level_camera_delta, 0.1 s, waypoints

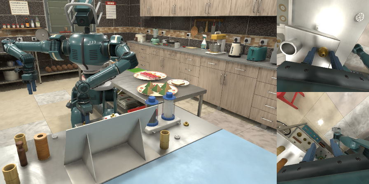R -680 448 1234, 0 100 0, -6 0 100, 47. L -287 544 988, -1 100 0, -60 -1 80, 47. Base. Camera 648, 0 34 94, 100 0 0

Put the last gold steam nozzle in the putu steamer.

R500500500 L503481499500484500500 B500500500
